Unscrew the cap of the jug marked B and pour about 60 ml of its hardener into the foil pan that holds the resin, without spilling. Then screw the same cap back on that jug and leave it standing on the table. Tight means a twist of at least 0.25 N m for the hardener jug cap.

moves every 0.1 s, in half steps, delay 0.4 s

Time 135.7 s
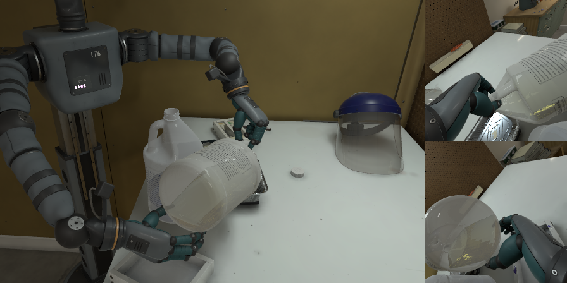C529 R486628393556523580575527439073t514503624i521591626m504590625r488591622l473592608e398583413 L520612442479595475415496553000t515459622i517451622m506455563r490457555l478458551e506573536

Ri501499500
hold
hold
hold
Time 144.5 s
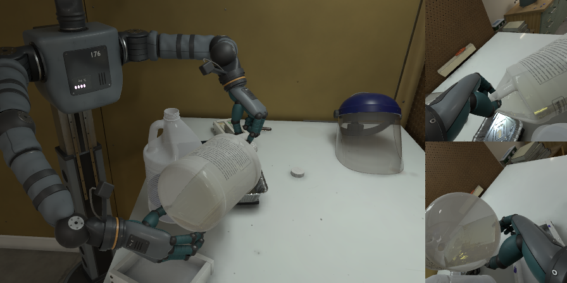C529 R486628394556523580575527440072t515503624i521590625m504590625r488591622l473592608e398583413 L519605441486598484415497553000t515459622i517451622m506455563r490457555l478458551e506569529

Ri500499500
hold
hold
hold
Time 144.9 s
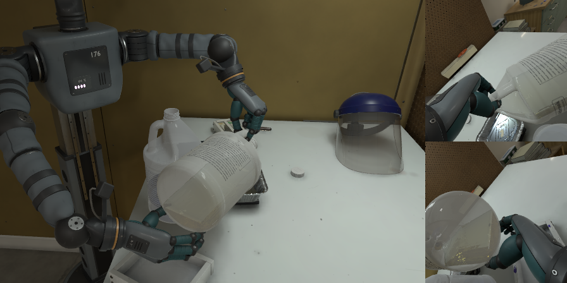C529 R486628394556523580575527440072t515503624i521590625m504590625r488591622l473592608e398583413 L519603440487598486415497552000t515459622i517451622m506455563r490457555l478458551e506568528

Ri500500501
hold
hold
hold
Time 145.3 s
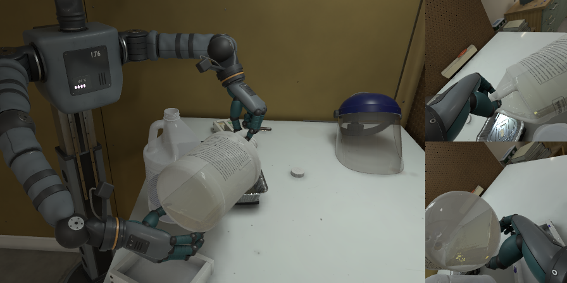C529 R486628394556523580575527440072t515503624i521589625m504590625r488591622l473592608e398583413 L519603440487598486415497552000t515459622i517451622m506455563r490457555l478458551e506568528

Ri500499500
Rt508500501
hold
Rt508501501
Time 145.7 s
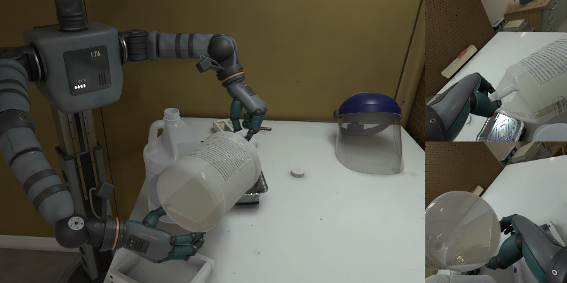C529 R486628394556523580575527440072t515503624i521591626m504590625r488591622l473592608e398583413 L519603440487598486415497552000t515459622i517451622m506455563r490457555l478458551e506568528

L493494495503504494500
R497496508502502500500 L491484491505504495500
R499496508t508501500 L492474487505504493500
R499498510502504498500i501496500 L492466485507506491500
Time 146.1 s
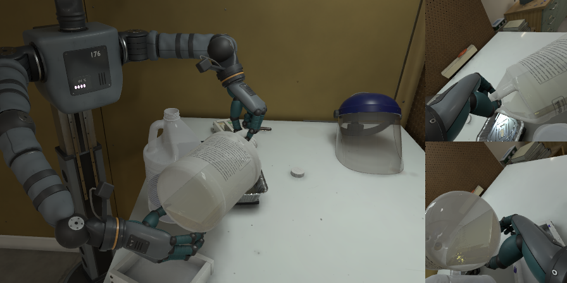C529 R486628394556523580575527440073t515503625i521591626m504590625r488591622l473592608e398583413 L519603440487598486415497552000t515459622i517451622m506455563r490457555l478458551e506568528

R499498512504506497500 L492460483507508491500e493472461
R499496512505506495500i501495500 L492454479507508491500
R499496512505506495500t506502500 L491450475507508491500
R500496514505506495500i502495500 L489446471507510491500
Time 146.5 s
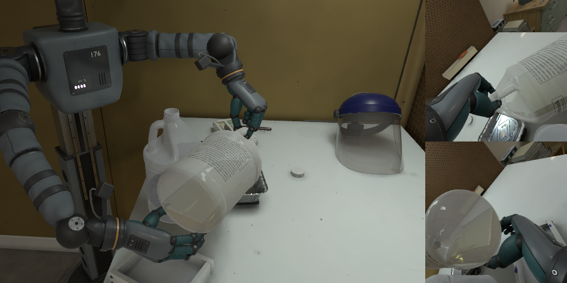C529 R487628394557521580575527440074t516502625i520593625m504590625r488591622l473592608e397583413 L519600439490599489416497554000t515459622i517451622m506455563r490457555l478458551e506566524

R500498516507506493500 L486444468507510491500
R502498518507508493500t505502500 L482442466507512489500
R502498520507510491500t504502500i501496501 L478440463505514489500
R502494520507510489500i501496501 L476440463505514489500
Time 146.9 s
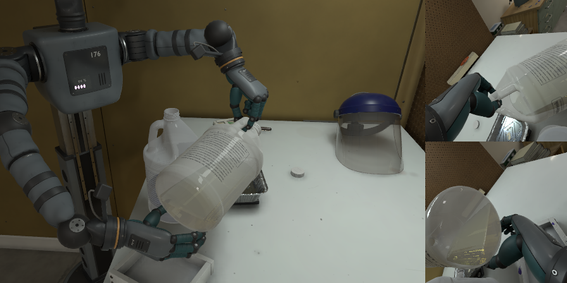C529 R487627395560516578574526438074t517502624i520592625m504590625r488591622l473592608e396584412 L519592435493600494418498558000t516459623i517450622m506455563r490457555l478458551e504561519

R502494520507510491500t503502500 L472442462507514489500
R503494523507510491500t503502501 L468446462507514491500
R503494523507510489500t502502501 L464450461507514491500
R504492521508510487500i502496501 L462452463507516491500
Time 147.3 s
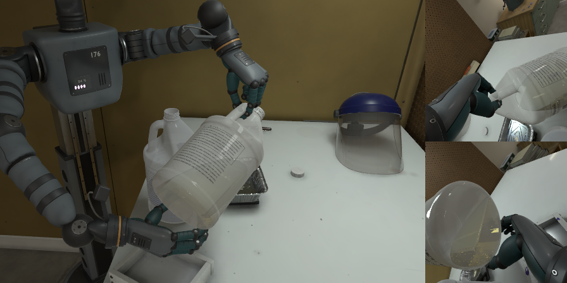C529 R489627398566506575572524435073t517503624i521591625m504590625r488591622l473592608e392586411 L517578427501600502424500565000t516459623i517450622m506455563r490457555l478458551e498552506

R504490521507510489500 L460456465505516491500
R503490523507510489500t501503500 L457462469505516489500
R505490525506510487500i501496501 L455466472505516489500i505524487
R505490523506510487500t500503500 L455472476505514491500
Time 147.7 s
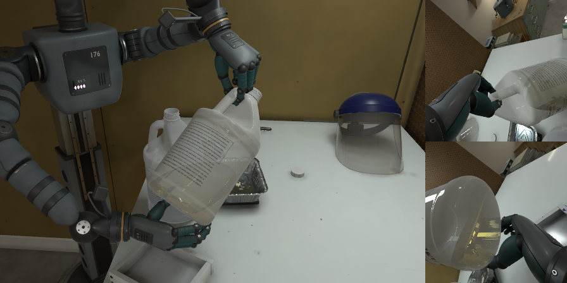C529 R490626401571497571569522431073t517502624i521591625m504590625r488591622l473592608e389588411 L511568419508599508430500572000t516459623i517450623m506455563r490457555l478458551e491546497

R505492523505510489500 L454478478505514491500
R505490523505510489500 L454480480503514490500
R505490523505510489500i500497500 L456484485503514492500
R505490523503510488500t500501500 L457488491503514492500
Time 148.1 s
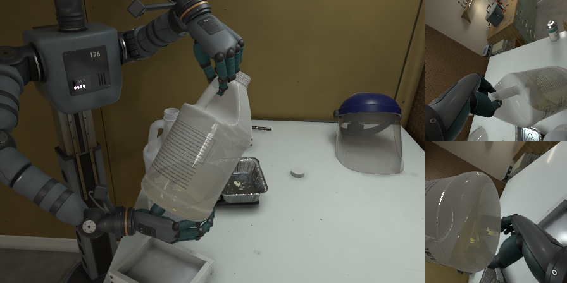C529 R492624405575486564566519427072t517503624i522590626m504590625r488591622l473592608e386594412 L502560412518598513440500580000t516459622i517449623m506455563r490457555l478458551e479540487

R506492521503508490500t500501501i500498500 L460490495501512492500
R506492519503506492500 L464492498501510494500
R504494517503506492500 L468494498503510494500
R502494514503506494500t500501500i501500500 L472494501502508496500t509462475i505526486
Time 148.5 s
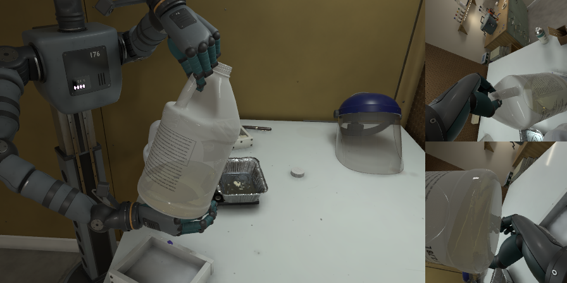C529 R494622408578475557561517423071t516504624i522589626m504590625r488591622l473592608e385600414 L493556406526595515449500586000t517458622i517449623m506455563r490457555l478458551e469538481

R501496512502504496500 L479494504500506498500e488496497
R499496508500502498500i500501500 L489496507e496496500
R499498506 L497496508498500500500e496500498
Li505527485e495502495
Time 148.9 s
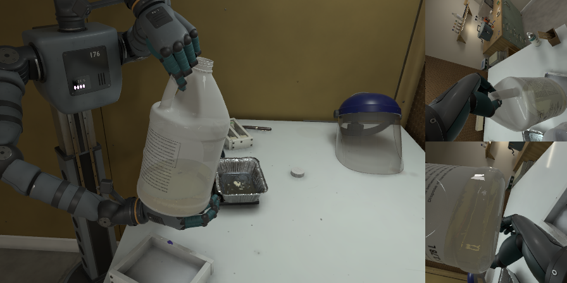C529 R495620411580468551558515420071t515503625i521589626m504590625r488591622l473592608e385605417 L485555404533593515456501590000t517457622i517448623m506455563r490457555l478458551e465537480

hold
Rt500499500
Ri500501500
R499496508t499499499
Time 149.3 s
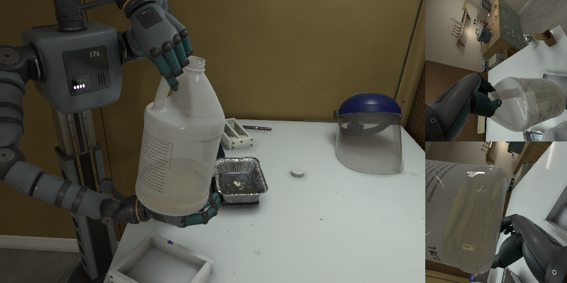C529 R495619412580466549556515419071t515504625i521590626m504590625r488591622l473592608e385606418 L483555403535592515458501591000t517457622i517448624m506455563r490457555l478458551e464537480

R499496510
hold
hold
hold
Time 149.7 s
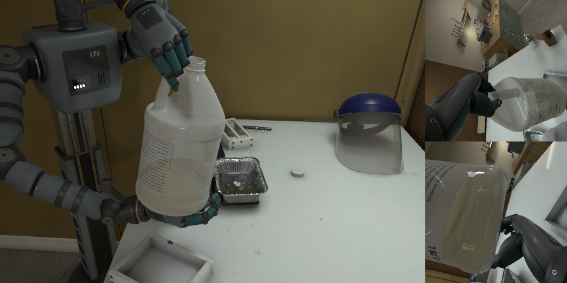C529 R495620412580466549556515419072t515503625i521590626m504590625r488591622l473592608e385606418 L483555403535593515458501591000t517457622i517448624m506455563r490457555l478458551e464537480

R494498501t501500500i499500499 L509482507498512500500
R488500497 L523470507498524500500
R485502492 L533468510498528498500
R481504490i501500500 L537470515500528498500e512490518
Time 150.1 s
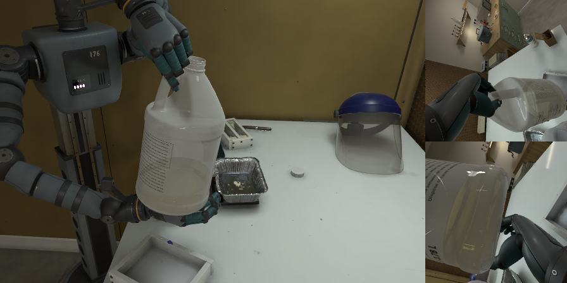C529 R495619413580466549556515419073t514503624i521591626m504590625r488591622l473592608e385607418 L483555403535593515458501591000t517457622i517448624m506455563r490457555l478458551e464537480

R478504485 L546474522500524496500e518492518
R476502483 L557476531499518494500e530498522
R474498483 L559488541501504494500e537504527
R472496482t500499500i500501500m500501500r500501500l500502499 L560496550501490494500e539504529
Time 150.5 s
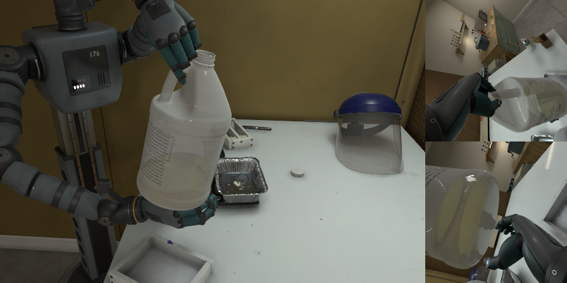C529 R493620411580466549556515419073t515503624i520591625m504590625r488591622l473592608e383606418 L488551403537592510472501596000t516457622i517448624m506455563r490457555l478458551e467536482

R470492480t500497500i500503500m500503500r500503500l500503499 L556502553501482494500e535504528
R470490478t500499500i500501500m500501500r500501500l500502499 L554506555503476492500e527508525
R470486478t500496500i500504500m500505500r500504500l499506498 L552506555503474492500e522506521
R468484478t500499500i500501500m500501500r500501500l500502499 L552506555503474494500e520506521
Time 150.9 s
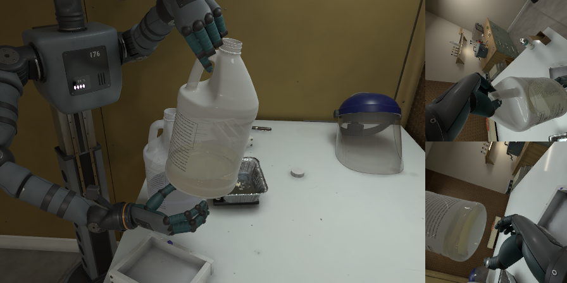C529 R488621406580466549556515419073t515503624i521591625m504590625r488591622l473592608e379604415 L502547409543590506482501598000t517457622i517448624m506455563r490457555l478458551e478534490

R468482478t500494500i500506500m500506500r500506500l500505498 L554504555503476494500e518504518
R470478480t500499500i500501500m500501500r500501500l500501500 L554504555503476492500e516504518
R474476481t500494500i500506500m500506500r500506500l500505498 L554502553503478492500e514506516
R474476483t500499500i500501500m500501500r500501500l500501500 L554500553505480493500e510508513
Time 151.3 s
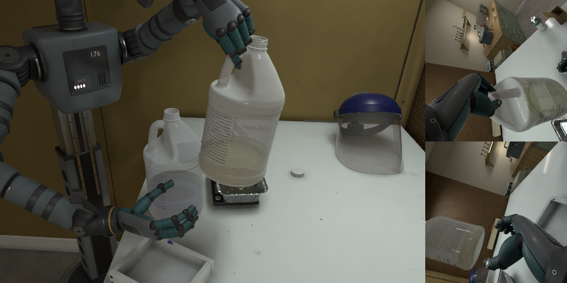C529 R481618401580466549556515419079t515500624i521594625m504594625r487594622l472595607e373601413 L515550421545588516465501594000t516457622i518448624m506455563r490457555l478458551e485535497

R476476485t500494500i499505500m500507500r500507500l500505498 L554500553505480493500e508506513
R480478485t500499500i499501500m500501500r500501500l500501500 L552500555505482495500e510506513
R483480490t500494499i500506499m500507500r500506500l500505497 L552498555505484495500e508506513
R487484492r500505500 L552498555505484493500e508508513
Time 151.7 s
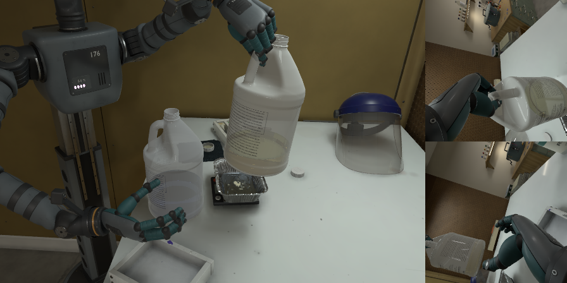C529 R476615396580466549556515419085t515497624i521597625m504597625r487597622l472598606e369598411 L527551431546585525451501587000t516457622i518448624m506455563r490457555l478458551e489536502

R492492497t500495499 L550496556505484493500e509506511
R496496502 L548498556505484495500e507506511
Ri500501500 L547500558507484493500e507510511
L547500558507484493500e507510511
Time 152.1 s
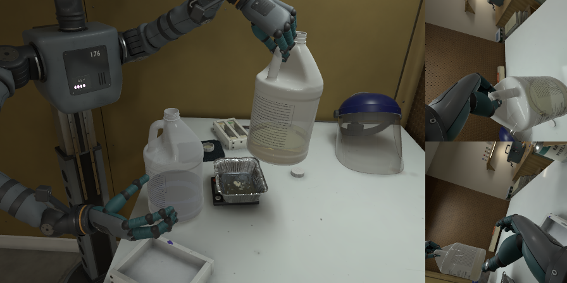C529 R472610392580466549556515419094t515492624i521602625m504602625r487602622l472601604e365594410 L540553443545583534439500579000t516457622i518448623m506455563r490457555l478458551e492537507

L543502560505484495500e506508513
L541504563505484495500e508508515
L536508565507484495500e508512515
L532510564507484495500e508512517
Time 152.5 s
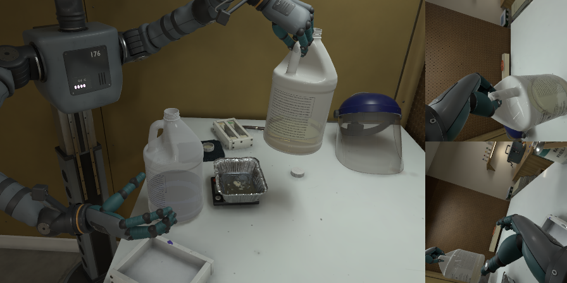C529 R471609392580466549556515419096t515487623i521606624m504606625r487607622l472604602e365593410 L554553457544579544429500570000t516457622i518448623m506455563r490457555l478458551e496539513

L528514566507482495500e508512519
L524516565505482495500e509514521
L520520567504482497500e509516525
L514524568504482498500e509516527
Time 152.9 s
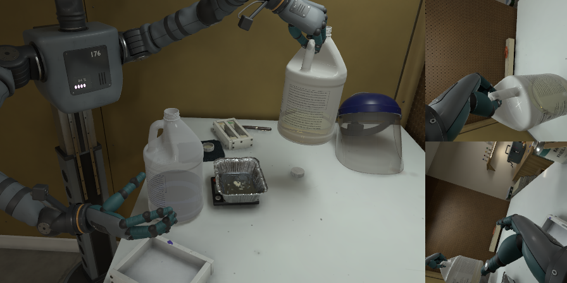C529 R471609392580466549556515419096t515487623i521606624m504606625r487607622l472604602e365593410 L564556471540576552420500561000t516457622i518448623m506455563r490457555l478458551e499541519

L510526568502482498500
L506526569502482498500
L502528569502482500500
L498530566502482500500
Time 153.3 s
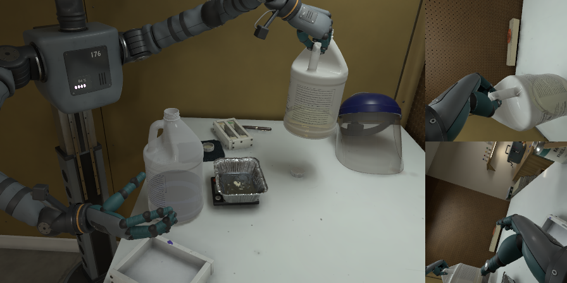C529 R471609392580466549556515419096t515487623i521606624m504606625r487607622l472604602e365593410 L570560484535573558414501551000t516457622i518448623m506455563r490457555l478458551e501543525

L494532566500484500500
L492532566500484500500
L490532565500484500500
L488532565498484500500
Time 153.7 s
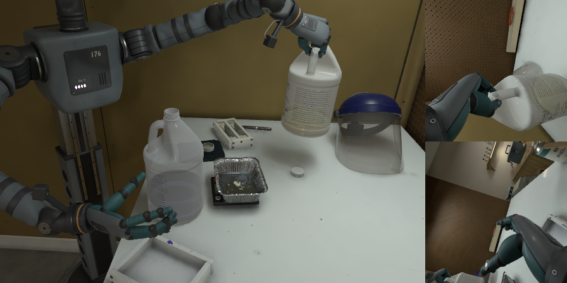C529 R471609392580466549556515419096t515487623i521606624m504606625r487607622l472604602e365593410 L573568500526573563408501538000t516457622i518448623m506455563r490457555l478458551e503548535

L486532567498484500500
L486530563498484500500
L487526557498486500500
L488522549498490502500
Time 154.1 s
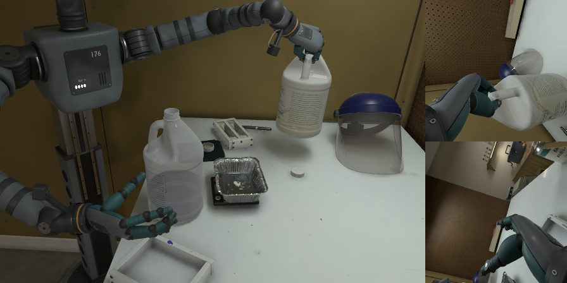C529 R471609392580466549556515419096t515487623i521606624m504606625r487607622l472604602e365593410 L572576515518574565404500526000t516457622i518448623m506455563r490457555l478458551e503553546

L489516539498492500500
L490510533498492500500
L490508529498494500500
L491508525498494500500
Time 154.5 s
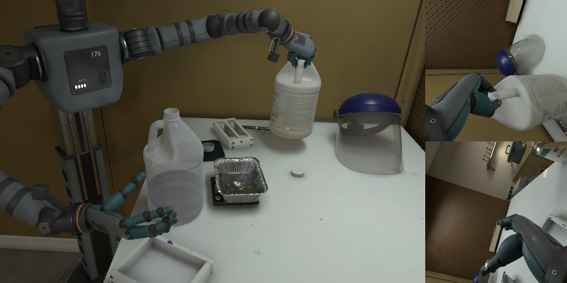C529 R471609392580466549556515419096t515487623i521606624m504606625r487607622l472604602e365593410 L570585530510576564401501515000t516457622i518448623m506455563r490457555l478458551e502559557

L491506523498494500500
L491506521498496500500
L492512513
L494518503
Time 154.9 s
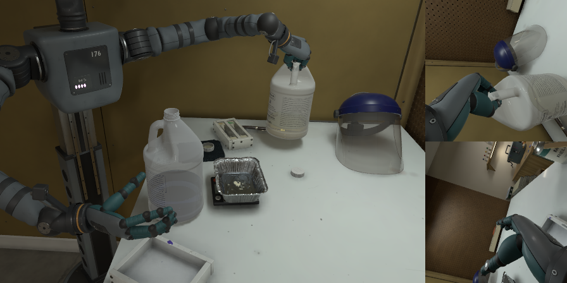C529 R471609392580466549556515419096t515487623i521606624m504606625r487607622l472604602e365593410 L569589538506578562400501509000t516457622i518448623m506455563r490457555l478458551e500562562

L495516493
L495512487
L495508475
L494506463e514484469
